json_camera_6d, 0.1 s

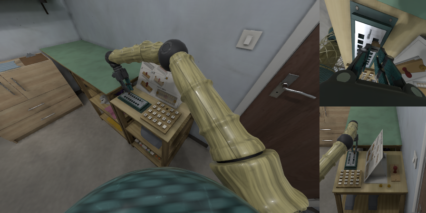R -235 -132 812, 34 81 47, 61 -57 55, 21. Head -5 46. Camera 562, 0 -70 -71
{"arm": {"position": [-0.235, -0.132, 0.812], "rotation": [-0.716, -0.102, 0.691, 0.610, -0.572, 0.548], "gripper": 0.021}, "head": [-0.083, 0.795]}

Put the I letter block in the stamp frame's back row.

{"arm": {"position": [-0.235, -0.129, 0.816], "rotation": [-0.716, -0.101, 0.691, 0.610, -0.572, 0.548], "gripper": 0.011}, "head": [-0.083, 0.795]}
